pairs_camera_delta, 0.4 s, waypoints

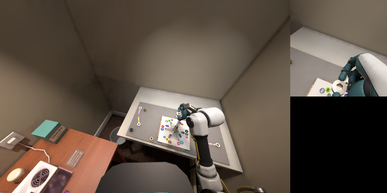R 205 113 605, -39 55 74, 26 -70 66, 13, tips 18 27 106, 18 66 108, 6 45 64, -10 42 57, -22 41 52. Base. Camera 1516, 0 -70 -71

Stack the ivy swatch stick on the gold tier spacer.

position x=+16 y=+23 z=+5 rotation rx=-0.8 ry=+5.0 rz=+6.8 grip=-4 thumb thumb_x=+0 thumb_y=+1 thumb_z=-1 index index_x=+1 index_y=-4 index_z=-2 middle middle_x=+0 middle_y=+0 middle_z=+0 ring ring_x=+0 ring_y=-1 ring_z=+1 little little_x=+1 little_y=-1 little_z=+1 | base forward=+0 left=+0 turn_left=+0.0
